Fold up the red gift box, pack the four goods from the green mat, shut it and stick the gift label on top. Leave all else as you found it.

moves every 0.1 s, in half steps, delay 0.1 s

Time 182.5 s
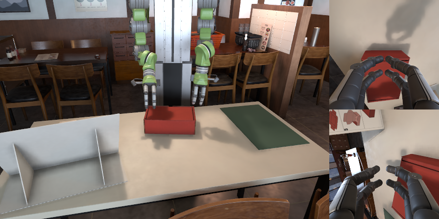C526 R481618503505570428495572569012t519484645i518512644m482512645r482488644e461583623 L538623524489599488497487401003t519510647i518491646m482490646r482510646e557573607

L500500502
R500502498
L501500504
hold
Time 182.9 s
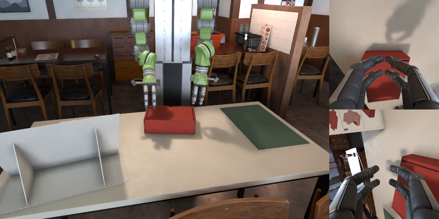C526 R481619502505570428495572569021t519481647i518519646m482518646r482481646e461583623 L538623524489599488497487401003t519510647i518491646m482490646r482510646e557573607

hold
hold
B500498500
B499493501
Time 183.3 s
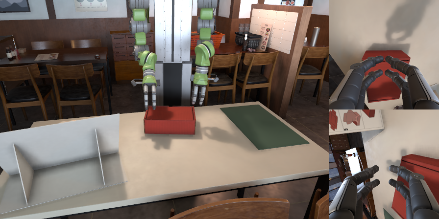C526 R480619503505570428495572569021t519481647i518519646m482518646r482481646e461583623 L539623524489599488497487401003t519510647i518491646m482490646r482510646e557573607

R498498502 B499486503
B498478505
B498470507
B497463508
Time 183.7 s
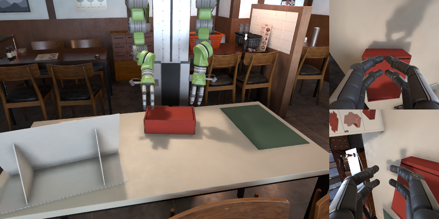C526 R477619503506570429494572569021t519481647i518519646m482518646r482481646e456583623 L535624525489599488498487401003t519510647i518491646m482490646r482510646e552573608

B497456509
B497451510
B496446511
B496443512
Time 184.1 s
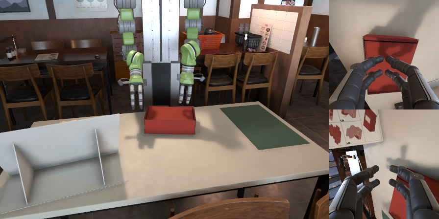C526 R462619504508570429492572569021t519481647i518519646m482518646r482481646e439583623 L520623528489599487501487401003t519510647i518491646m482490646r482510646e535573611

B496438513
B496436514
B495434514
B495434514
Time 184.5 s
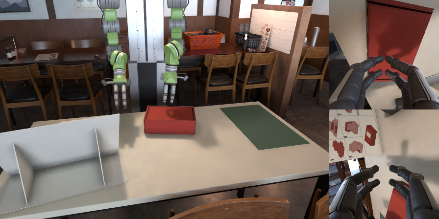C526 R443619505510570429489572569022t519481647i518519646m482518646r482481646e414583623 L499623531490599487505487401003t519510647i518491646m482490646r482510646e511573615

B496434514
B496435514
B496437514
B496439513
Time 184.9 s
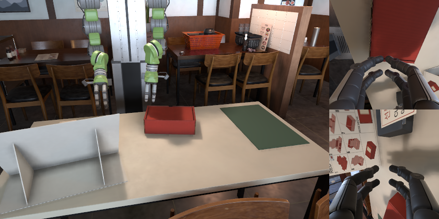C526 R420619505514570429487572568022t519481647i518519646m482518646r482481646e387583622 L475623533491599486509487401003t519510647i518491646m482490646r482510646e484573618

B496443512
B496448511
B497453510
B497459509
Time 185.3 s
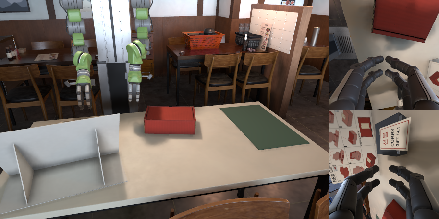C526 R400619504516570430484572568022t519481647i518519646m482518646r482481646e364583620 L455623534491599486512487402003t519510647i518491646m482490646r482510646e461573619

B498466508
B498473506
B499480504
B499488502
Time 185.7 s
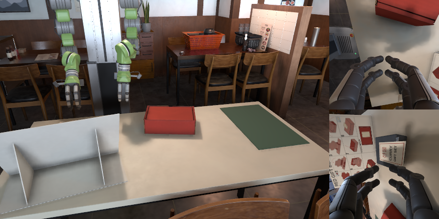C526 R390619504518570430483572567022t519481647i518519646m482518646r482481646e349583618 L443623535492599486514487402003t519510647i518491646m482490646r482510646e446573620

hold
hold
R501502504496500501500 B500500500
R484526513477502496500
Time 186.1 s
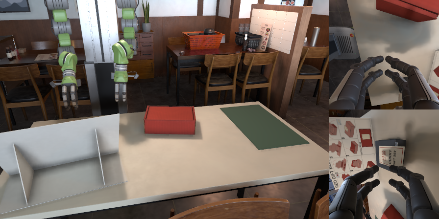C526 R386619503518570431483572567022t519481647i518519646m482518646r482481646e346583618 L440623535492599486515487402003t519510647i518491646m482490646r482510646e443573620

R463552522458502489500
R454562530449502486500
R456558530449504486500
R475560520464502490500
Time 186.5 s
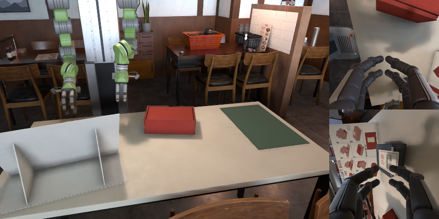C526 R381627506520550416488587549022t519481647i518519646m482519646r482481646e342585631 L440623535491599486515487402003t519510647i518491646m482490646r482510646e443573620

R495562509481498495500
R505542483494498499500
R510518462t500501500i500499500r500501500
R509502460
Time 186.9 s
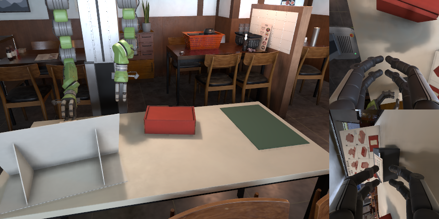C526 R378638507522534408492594533022t519481647i518519646m482519646r482481646e341588632 L440623535491599486515487402003t519510647i518491646m482490646r482510646e443573620

R507498472t500502500m500499500
Rt500505500i500496500m500496500r500504500
R500496502t500505500i500496500r500504500
R499498508t500505500i500496500m500496500r500504500
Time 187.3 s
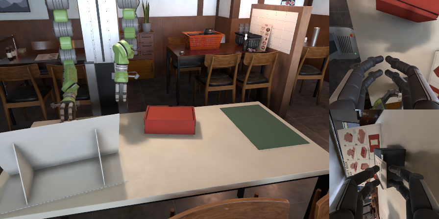C526 R379638500521534408492594533018t519484647i518518646m482518646r482483646e343588626 L440623535491599486515487402003t519510647i518491646m482490646r482510646e443573620

Rt500505500i500496500m500496500r500505500
Rt500505500i500496500m500496500
Rt500505500i500496500m500496500r500505500
Rt500505500i500495500m500496500r500505500
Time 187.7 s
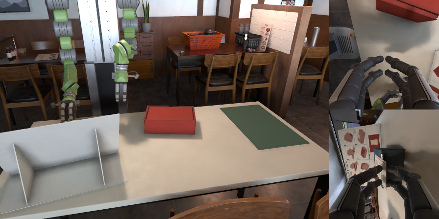C526 R379638501521534409492594533006t519490647i518513646m482513646r482488646e343588627 L440623535491599486515487402003t519510647i518491646m482490646r482510646e443573620

R498496502t500504500i500495500m500496500r500505500
R500490502t500500499i500495500m500495500r500505500
R500486500t500499500i500499500m500495500r500504500
R500484500t500502499i500498499m500499499r500501499
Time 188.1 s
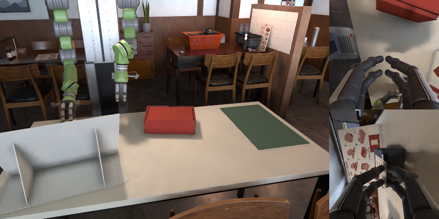C526 R379637501521534409492594533000t519494647i518509647m482509647r482493647e343588627 L440623535491599486515487402003t519510647i518491646m482490646r482510646e443573620

R500482500t500507498i500493497m500493497r500507497
R500474498t500511495i500486493m500488493r500513493
R501462496t500512495i500483492m500484492r500516492
R503446491
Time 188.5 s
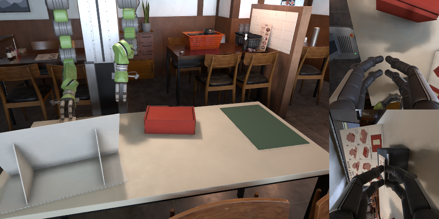C526 R379633500521534409492594533000t519495646i518508646m482507646r482494646e343587627 L440623535491599486515487402003t519510647i518491646m482490646r482510646e443573620

R504434487t500511495i500484492e500494500
R503428483e501496496
R504436485e503498493
R502456489
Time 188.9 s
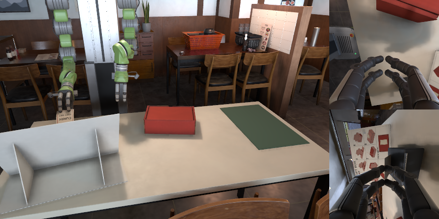C526 R380623498522534409492594533000t519496646i518507646m482506646r482495646e343586627 L440623535491599486515487402003t519510647i518491646m482490646r482510646e443573620

R501476496
hold
hold
hold
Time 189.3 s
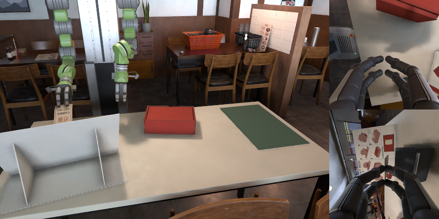C526 R381615496522534409492594533000t519496646i518507646m482506646r482495646e343585627 L440623535491599486515487402003t519510647i518491646m482490646r482510646e443573620

hold
hold
B500504499
B500512496
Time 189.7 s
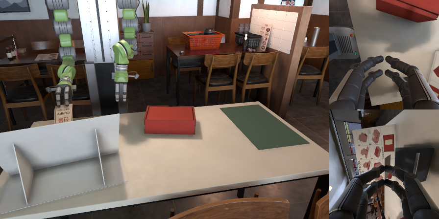C526 R381615496522534409492594533000t519496646i518507646m482506646r482495646e343585627 L440623535491599486515487402003t519510647i518491646m482490646r482510646e443573620

B501522493
B501532490
B502541488
B502549485
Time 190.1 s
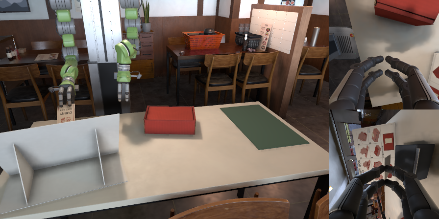C526 R385615497520534408493594533000t519496646i518507646m482506646r482495646e351585628 L445623535492599486513487402003t519510647i518491646m482490646r482510646e451573620

B502554483
B502559482
B503561481
B503562481
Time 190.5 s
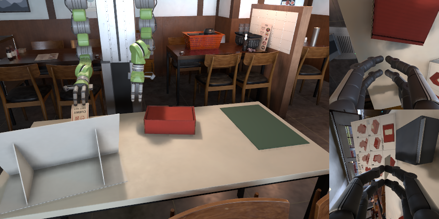C526 R401615500516534407494594534000t519496646i518507646m482506646r482495646e372585632 L463623534491599486508487401003t519510647i518491646m482490646r482510646e472573619

Rt500511494i500483491m500486493r500514493 B503562481
B503560482
B503556482
B502550484
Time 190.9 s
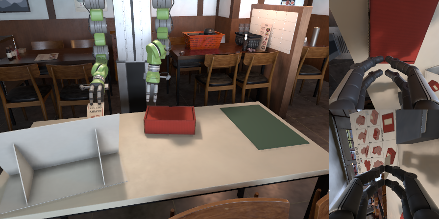C526 R419615501510534407496594534000t519496646i518507646m482506646r482495646e398585635 L482623532490599487503487401003t519510647i518491646m482490646r482510646e496573616

B501543487
B501535490
B501525492
B501516494
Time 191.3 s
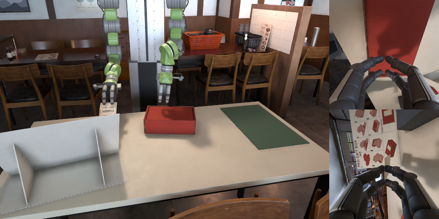C526 R432615502506534406497594534000t519496646i518507646m482506646r482495646e416585637 L497623530489599487499487401003t519510647i518491646m482490646r482510646e513573614

hold
hold
hold
hold
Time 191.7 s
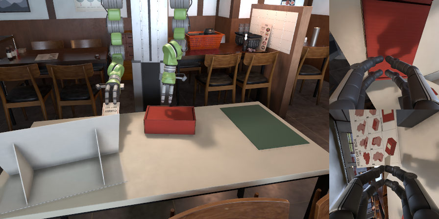C526 R434615502505534406497594534000t519496646i518507646m482506646r482495646e420585637 L499623530489599488498487401003t519510647i518491646m482490646r482510646e517573613

hold
hold
hold
hold
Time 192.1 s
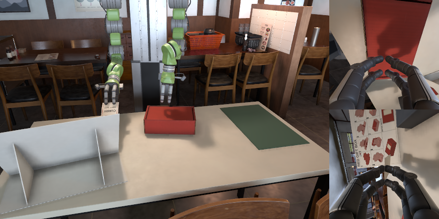C526 R434615502506534406498594534000t519496646i518507646m482506646r482495646e420585637 L499623530489599487498487401003t519510647i518491646m482490646r482510646e517573613

Rm500487494
hold
hold
R529500515 L513498494502500500500
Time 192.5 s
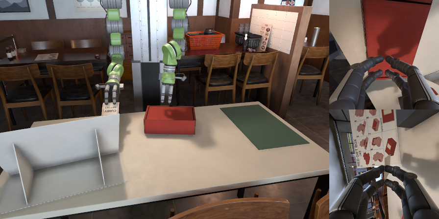C526 R434615502506534406498594534000t519496646i518507646m482507646r482495646e420585637 L499623530489599488498487401003t519510647i518491646m482490646r482510646e517573613

R575500534502502500500 L535496480504502501500
R603498547502504500500 L550494471507502503500
R612494552500506500500 L555494468507502503500
R610496552500506500500 L553494467507500503500
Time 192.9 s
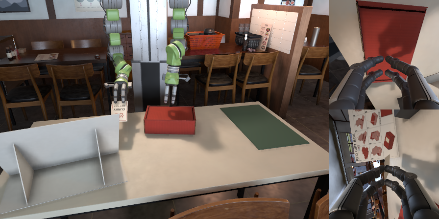C526 R447615508504535407498594535000t519496646i518507646m482507646r482495646e418586638 L505623526488599491497490401003t519510647i518491646m482490646r482510646e518572608

R610498550 L553494467507500503500
R610500548502504500500 L552494469504502501500
R612500548502504500500 L552496471
R614500548502504500500 L554496471
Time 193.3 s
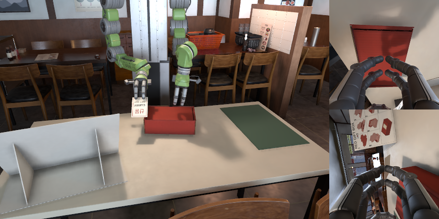C526 R470615518500536407500593536000t519496646i518507646m482507646r482495646e418587634 L516622519486599495496495400003t519510647i518491646m482490646r482510646e521568598

R613500546502504500500 L554494469
R609500542502504500500 L550494469
R598502538502504500500i500482491r500513494 L544494474
R574502530 L535494480
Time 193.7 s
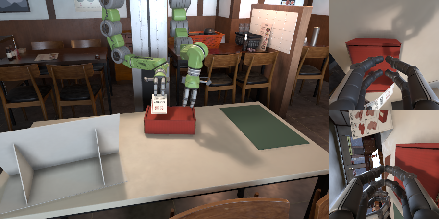C526 R493615527497536407501593536000t519496646i518507646m482507646r482495646e430586626 L527621512486599496496495400003t519510647i518491646m482490646r482510646e525566591

R544500521502500500500 L520496488
R518498511 L508498497
hold
hold
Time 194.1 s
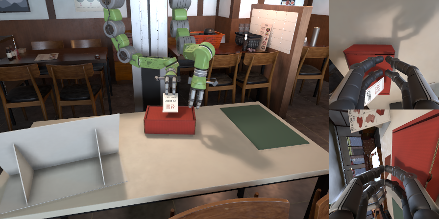C526 R505615532496537407502593537000t519496646i518507646m482506646r482495646e438585623 L533621509486599495496495400003t519510647i518491646m482490646r482510646e527564587

hold
R500502502502500500500e502514500 L494498501e499510496
R500516502 L469502499500500498500
R500530500504500499500 L443508500501500496500
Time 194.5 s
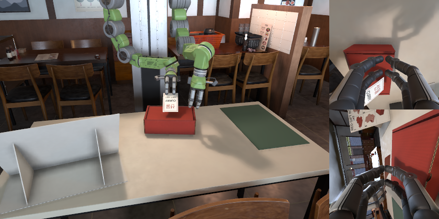C526 R505616532496537407502593537000t519496646i518507646m482506646r482495646e438586623 L532621509486599495496495400003t519510647i518491646m482490646r482510646e527565587

R500536500506502499500 L431508498
R500538500506502499500 L425512499499500494500
R500538500508500499500 L415518502498500490500
R500532498512498500500 L410528505499500484500
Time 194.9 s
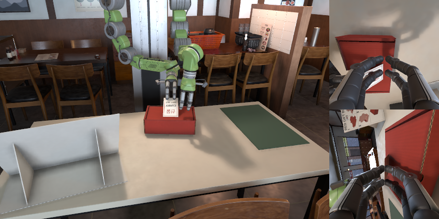C526 R505623531495541409502591541000t519496646i518507646m482506646r482495646e440587622 L520623508489599496496495400003t519510647i518491646m482490646r482510646e521567588

R496520501 L426536508500500486500
R496506501504500499500 L453540508498500490500
L477540508
R500498502t500509495i500486493m500491496r500510496 L493532505
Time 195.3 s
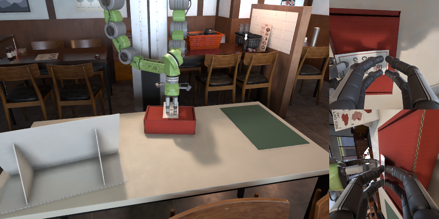C526 R505628531496546411502589546000t519496646i518507646m482506646r482495646e440587621 L505631509499600495495495400003t519510647i518491646m482490646r482510646e514570589

R501496504t500503499i500495498m500497499r500503499 L498518502
Rt500499500i500501500m500501500r500499500 L500512502500500500500i500499501
R501496506t500499500r500499500 Lm500500501
R499498506t500498500i500502500m500501500r500498500
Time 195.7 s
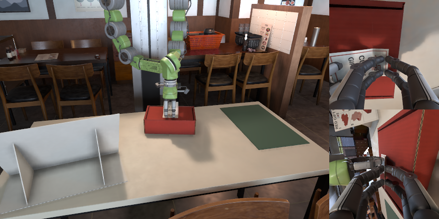C526 R505628531496546411502589546000t519495647i518508646m482508646r482494646e440586621 L504634509499600494495494400000t519509646i518493645m482491645r482508646e514571589

R499498508t500498500i500502500m500502500r500498500 Li500496502m500498502
R500498510t500493500i500506500m500506500r500494500 L501510506r500502502
R500498512t500488500i500512499m500511500r500489500 Li500495502m500496502r500502501
R500498512i500511498m500509500
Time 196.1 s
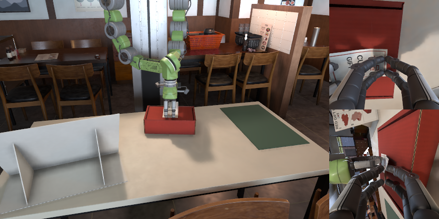C526 R505627532496546411502589546005t519492646i518513648m482510646r482492646e440587622 L504634509499600494495494400000t519509646i518493645m482493645r482509646e514571589

R498500512t500493500i500508497m500505500 Lt499501501i500495503m500496503r500502501
R498500514 Li500495503m500495503
R498500514r500498500 Lt499501501i500495503r500502501
R499498516i500500498 Lr500501500
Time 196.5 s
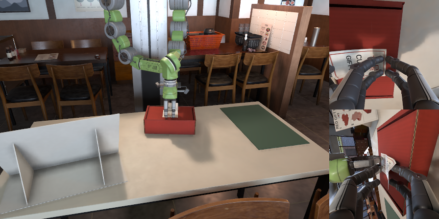C526 R506627534496545411502589545027t519481646i518524647m482519646r482482646e439587622 L504634509499600495495495400003t518510647i518491646m482491646r482510647e514571589

R498498514i500499499 Lt501500499r500500499
R500498512i500498499 Li500495502m500496502
R499498508i500497500 Lr500499500
Ri500497500 Lm500495502
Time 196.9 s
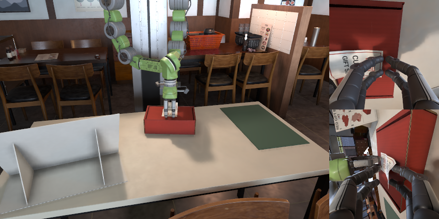C526 R505628536496546411502589546027t519481646i518525646m482519646r482481646e439587623 L504634509499600494495494400003t518510647i518491646m482491646r482510647e514571589

Ri500496501
R500500502i500496501
Ri500497501
Lm500494503
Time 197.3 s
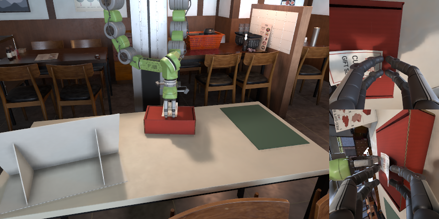C526 R505627537496546411503589546023t519481646i518521646m482519646r482481647e439587623 L504634509499600494495494400003t519510646i518491646m482491646r482510647e514571589

hold
L501510506
L501508504
R499498496 L502506500i500494503
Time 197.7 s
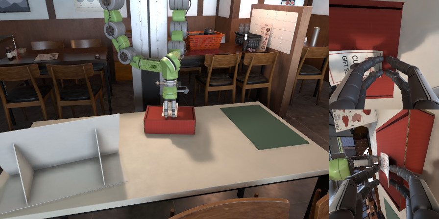C526 R506627537496546411502589546022t519481646i518519647m482519646r482481647e439587623 L504634509499600494495494400003t519510646i518491646m482491646r482510647e514571589

R499498492 L501506496m500494503
R498500490 L501508494m500494502
R498500490 L501510492i500497501m500496501
R500500488 L500510490i500500501
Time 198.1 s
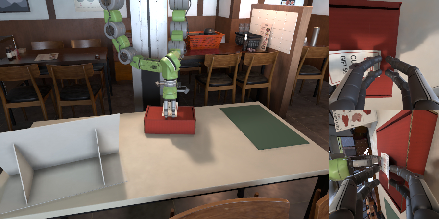C526 R505627536496546411502589546022t519481646i518519647m482519646r482481647e439587623 L504633508499600495495495400007t519510646i518487648m482488648r482510647e514570587

R500500488 L500510490i500502500m500501500
R499500492 Li500504500m500503500
L501512496i500506499m500504499
L502510500i500506499m500505499
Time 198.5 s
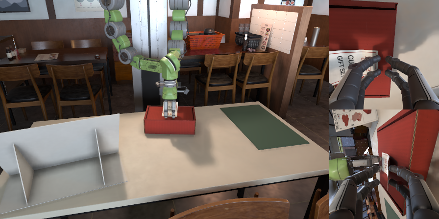C526 R505627533496546411503589546022t519481646i518519647m482519646r482481647e440587622 L504633506500600495496495400009t519510646i518485649m482485648r482510647e514569585

Li500507498m500505498
Li500508498
L501504504i500507498
R500500502 L502498510i500506499
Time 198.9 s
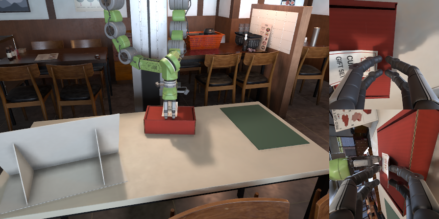C526 R505627533496546411502589546022t519481646i518519647m482519646r482481647e440587622 L504634506500600495496495400005t519510646i518489647m482490647r482510647e514569585

R499500506 L502494522i500502499
R500498512 L502494536i500499500
R498496514 L500502536i500497500
R498496512 L500510526i500497501
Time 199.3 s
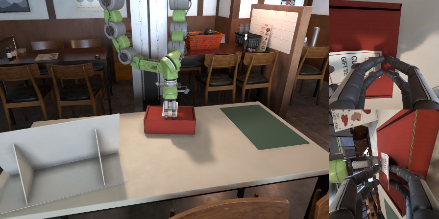C526 R506628534496546411502589546022t519481646i518519647m482519646r482481647e439587622 L504633509499600495496495400000t519510646i518493646m482491646r482510647e514571589

R499498508 L500512512
R499500508
R499502508 Li500498501m500498501
R500500510
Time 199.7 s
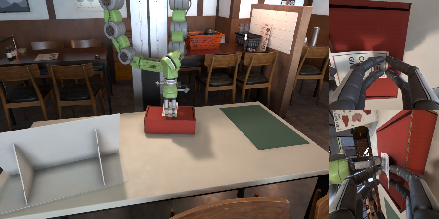C526 R506627536496546411503589546022t519481646i518519647m482519646r482481647e439587623 L504634512499600494495494400002t519510646i518492646m482492646r482510647e514572592

R500500510 Li500497501m500497501
R500498510
R500500510 Li500497502m500497502
R500500512 Li500497502m500497502
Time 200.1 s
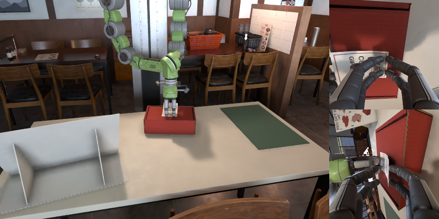C526 R506627538496546411502589546022t519481646i518519647m482519646r482481647e438587624 L504634512499600494495494400002t519510646i518492646m482492646r482510647e514572592

R498500512
R500498512 Li500496502m500496502
R499498508
Li500495502
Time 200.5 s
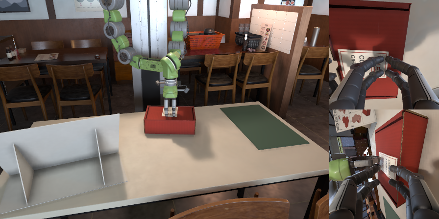C526 R506627540496546411502589546022t519481646i518519647m482519646r482481647e438587624 L504634512499600494495494400002t519510646i518492646m482492646r482510647e514572592

Lm500495502
hold
R500500502
R501504518494500501500 Li500494503m500495503
R501512544486500500500 Lm500494503
